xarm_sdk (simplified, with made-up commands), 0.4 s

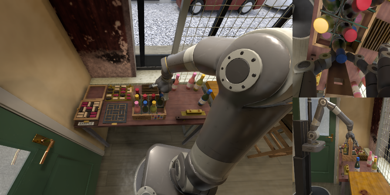R 498 150 1059, 9 5 -99, 88 46 10, 20, tips 0 -23 175, 30 102 174, 0 20 177, -30 94 176. Base. Camera 13 170 1664, 59 11 -80, 18 -98 0
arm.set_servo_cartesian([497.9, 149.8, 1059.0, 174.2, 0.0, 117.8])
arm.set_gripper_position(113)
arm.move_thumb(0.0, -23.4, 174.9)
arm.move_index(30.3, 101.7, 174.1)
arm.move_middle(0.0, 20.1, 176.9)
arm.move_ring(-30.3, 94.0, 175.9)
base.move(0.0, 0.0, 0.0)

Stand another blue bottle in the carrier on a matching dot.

arm.set_servo_cartesian([498.0, 149.9, 1057.9, 174.1, 0.1, 117.9])
arm.set_gripper_position(142)
arm.move_thumb(0.0, -26.7, 175.1)
arm.move_index(30.3, 102.4, 173.8)
arm.move_middle(0.0, 23.1, 177.4)
arm.move_ring(-30.3, 94.0, 175.8)
